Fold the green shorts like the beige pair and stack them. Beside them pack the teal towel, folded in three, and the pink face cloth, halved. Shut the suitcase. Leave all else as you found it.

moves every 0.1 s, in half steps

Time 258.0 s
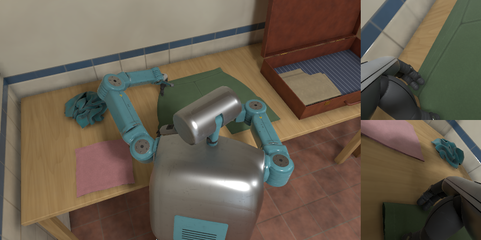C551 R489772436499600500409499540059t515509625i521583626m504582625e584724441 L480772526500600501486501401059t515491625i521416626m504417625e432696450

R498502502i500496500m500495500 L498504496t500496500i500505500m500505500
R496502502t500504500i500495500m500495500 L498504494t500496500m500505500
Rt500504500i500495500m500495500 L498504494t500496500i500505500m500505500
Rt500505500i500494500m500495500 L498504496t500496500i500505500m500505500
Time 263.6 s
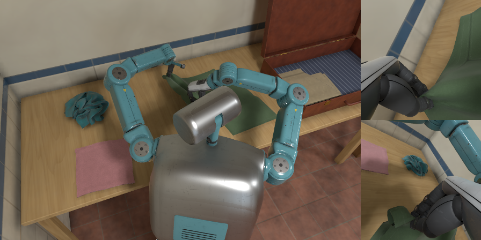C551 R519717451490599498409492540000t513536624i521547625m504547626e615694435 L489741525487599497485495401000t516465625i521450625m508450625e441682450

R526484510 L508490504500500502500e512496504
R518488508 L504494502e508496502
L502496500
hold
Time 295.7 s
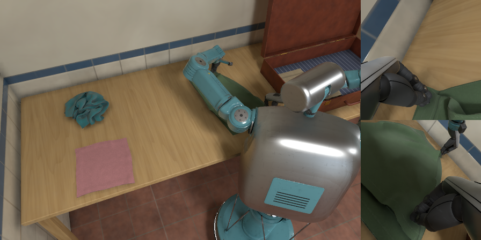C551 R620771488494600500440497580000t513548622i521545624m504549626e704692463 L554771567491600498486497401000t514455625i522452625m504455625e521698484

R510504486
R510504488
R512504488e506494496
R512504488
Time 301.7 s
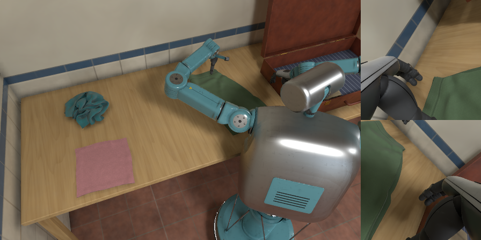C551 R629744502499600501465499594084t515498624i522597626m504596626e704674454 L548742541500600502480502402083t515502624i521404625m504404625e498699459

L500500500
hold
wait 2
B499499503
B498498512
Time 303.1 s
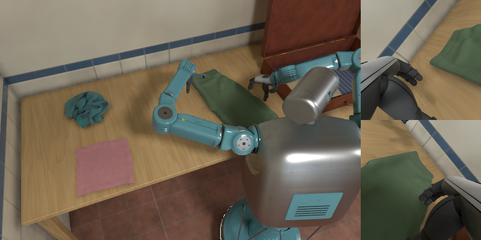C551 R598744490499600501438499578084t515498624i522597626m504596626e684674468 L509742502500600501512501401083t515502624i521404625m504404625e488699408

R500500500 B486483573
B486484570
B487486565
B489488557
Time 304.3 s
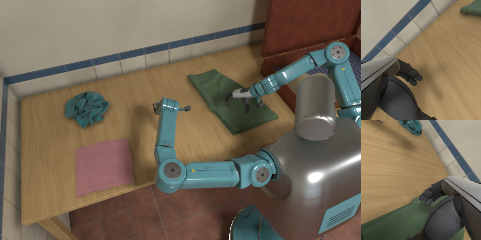C551 R572744467499600500415499553084t515498624i522597626m504596626e660674476 L483742448499600501545501411083t515502624i521404625m504404625e496699353

hold
Le498508500
Le496518500
Le494524502
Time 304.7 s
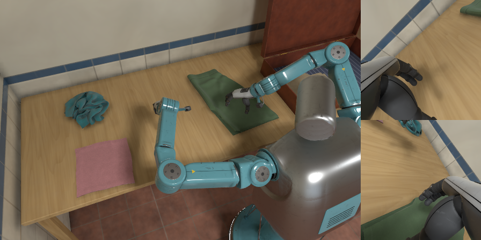C551 R572744467499600500415499553084t515498624i522597626m504596626e660674476 L484742448499600501545501411083t515502624i521404625m504404625e495701353

hold
Re500500500 Le498516502
Re500500500 Le498520502
hold
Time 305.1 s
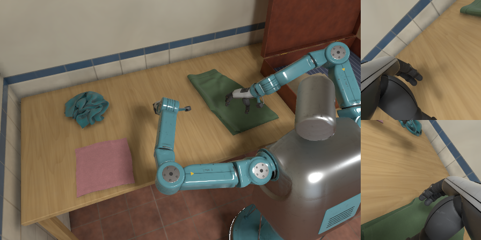C551 R572744467499600500415499553084t515498624i522597626m504596626e660674476 L484742448499600501545501411083t515502624i521404625m504404625e495705353

Re498500500 Le498516502
hold
Le500514502
hold
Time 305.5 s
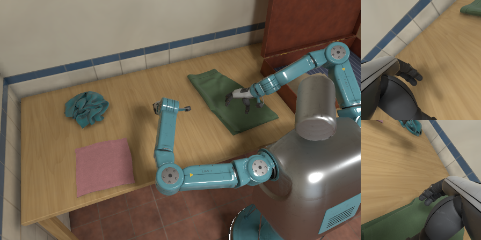C551 R572744467499600500415499553084t515498624i522597626m504596626e660674476 L484742448499600501545501411083t515502624i521404625m504404625e494708354

hold
hold
hold
hold
hold
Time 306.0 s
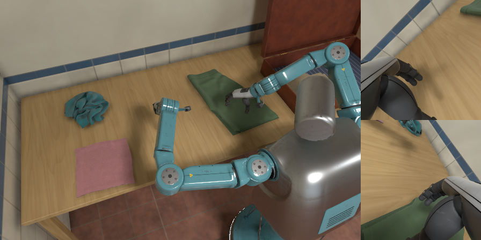C551 R572744467499600500415499553084t515498624i522597626m504596626e660674476 L484742448499600501545501411083t515502624i521404625m504404625e494708354

hold
L496500498
L494498496500498500500
L492498494500496500500
L490496492502494502500
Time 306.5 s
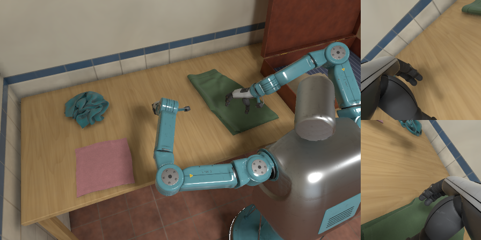C551 R572744467499600500415499553084t515498624i522597626m504596626e660674476 L482741447499600501546501411083t515502624i521404625m504404625e494708353

L486496488502494502500
L486496486502494500500e500494486
L484496486502494500500e502494486
L482496486502492502500e502496486
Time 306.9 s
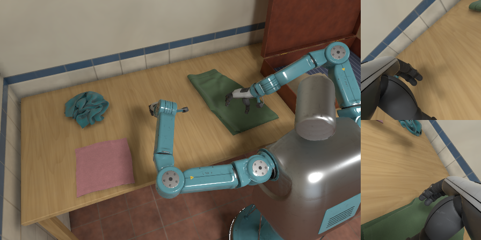C551 R572744467499600500415499553084t515498624i522597626m504596626e660674476 L479740445498600503550503414083t515502624i521404625m504404625e495708351

L480500484502490500500e502500486
L480498482502490500500e502500482
Re500500498 L480498480502490500500e504500482
L480500480504490498500e504504482
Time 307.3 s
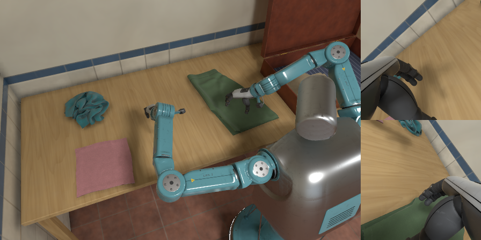C551 R572744467499600500415499553084t515498624i522597626m504596626e660673476 L475740441498600504556505418083t515502624i521404625m504404625e496707347

L480502480506490498500e506510480
L480506478506490496500e506510482
L482508480506488496500
L484510484506488494500
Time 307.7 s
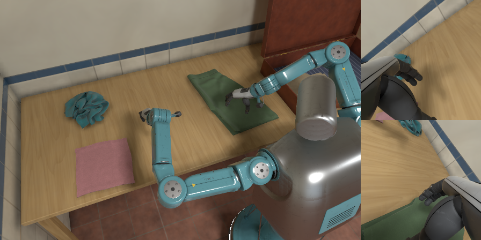C551 R572744467499600500415499553084t515498624i522597626m504596626e660673476 L471741437500600508562506422083t515502624i521404625m504404625e497710343

L488512486506490494500
L490514488506492494500e504520486
L494518494508492492500e504516488
L498520500508492490500e504512490
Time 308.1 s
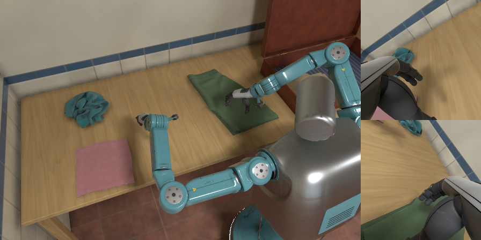C551 R572744467499600500415499553084t515498624i522597626m504596626e660674476 L469744435504599513569507428083t515502624i521404625m504404625e498713340

L504518506508494490500e504506492
L510522512510496490500e502506496
L514522520510498488500e500502500
L520520526510500488500e498496506
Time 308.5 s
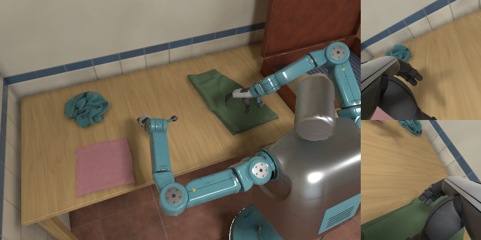C551 R572744467499600500415499553084t515498624i522597626m504596626e660674476 L471748437511597520571506430083t515502624i521404625m504404625e498714339

L524516534510502490500e496492514
L530516540508504490500e494486520
L536514546508506490500e492482526
L542512550508508490500
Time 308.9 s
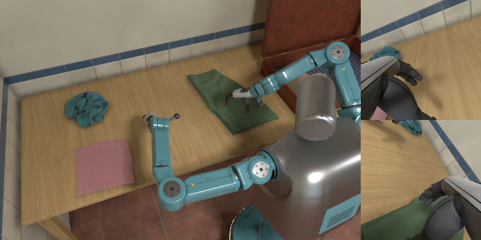C551 R572744467499600500415499553084t515498624i522597626m504596626e660673476 L478752446520595526570505429083t515502624i521404625m504404625e497711343

L548510552506510490500
L554508556504510490500
L560506556502512490500
L564504554500514492500
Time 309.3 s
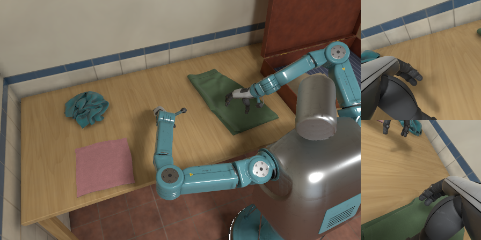C551 R572744467499600500415499553084t515498624i522597626m504596626e660673476 L490754458529592527564502424083t515502624i521404625m504404625e495707353

L564500552500516496500
L564496550498516498500
L564494548496516498500
L560492544496514502500
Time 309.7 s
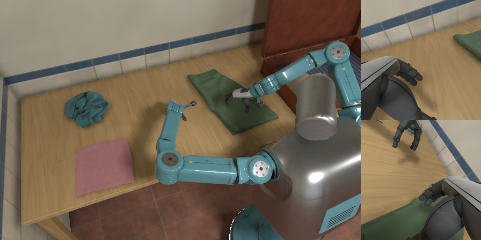C551 R572744467499600500415499553084t515498624i522597626m504596626e660673476 L503753468534592521555499417083t515502624i521404625m504404625e494702365

L556490538494514504500
L552486534494514508500
L548486530494512510500
L542486524494510510500
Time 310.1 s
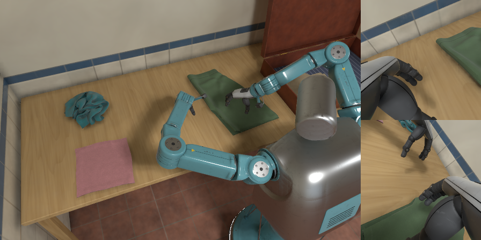C551 R572744467499600500415499553084t515498624i522597626m504596626e660673476 L515751476531594514547498412083t515502624i521404625m504404625e496697376

L534486520494510512500
L526486518494508514500
L520486514494506514500
L516486510496504514500
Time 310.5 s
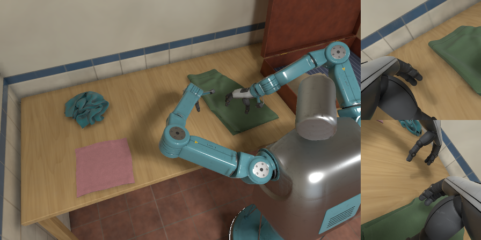C551 R572744467499600500415499553084t515498624i522597626m504596626e660673476 L521748479522597508542498409083t515502624i521404625m504404625e498692383

L512486508496504514500
L506488506494502514500
L500488504496502514500
L498486504496500514500e520460512
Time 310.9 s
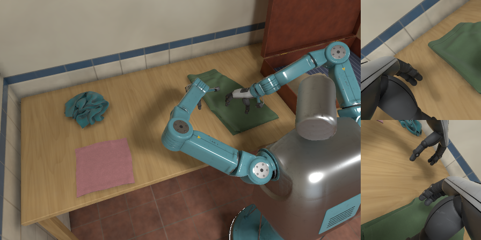C551 R572744467499600500415499553084t515498624i522597626m504596626e660673476 L522745480512599504540499408083t515502624i521404625m504404625e501688387

L498486502496500512500
L496486502498500512500
L494490500498498510500
L494492498498498508500e516472506
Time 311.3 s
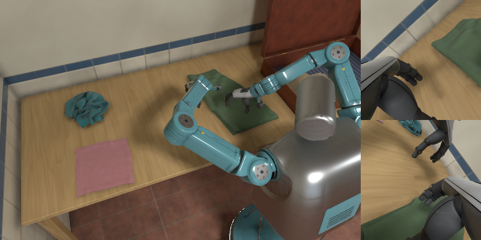C551 R572744467499600500415499553084t515498624i522597626m504596626e660673476 L520743480503600502541501409083t515502624i521404625m504404625e504682389

L496494500498500506500
L498494500498500504500
L496498500
L498498500500500502500
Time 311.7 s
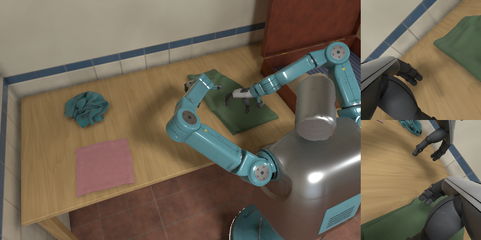C551 R572744467499600500415499553084t515498624i522597626m504596626e660673476 L519742480500600501541501409083t515502624i521404625m504404625e506679389

hold
hold
hold
R506500512500504500500
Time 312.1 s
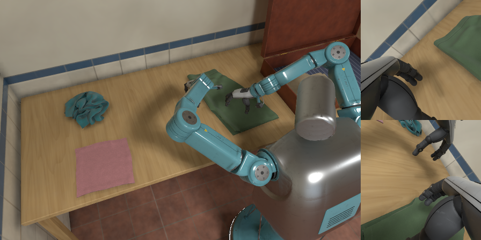C551 R572744467499600500415499553084t515498624i522597626m504596626e660673476 L519741480499600501541501409083t515502624i521404625m504404625e506679389

R514500524500506500500
R522502538500510500500
R526504550500514500500
R532506562500518500500
